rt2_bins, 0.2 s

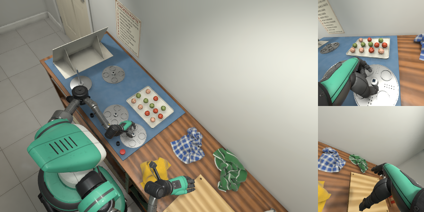R 378 -387 304, 21 -11 -97, 88 -41 24, 96, tips 15 -12 123, 21 106 124, 4 106 125, -13 107 122, -28 104 102. L 439 37 73, 25 -35 -90, -82 -58 0, 29, tips 15 -16 124, 15 -78 125, 6 -44 75, -10 -40 66, -21 -39 60. Base. Camera 67 -382 1354, 42 31 -85, 74 -66 13

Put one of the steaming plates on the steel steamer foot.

0 128 128 128 128 128 128 0 128 128 128 128 128 128 128 128 128 128 128 128 128 128 128 129 129 113 128 128 128 185 128 124 128 128 130 128 128 128 128 128 128 128 128 128 128 128 128 128
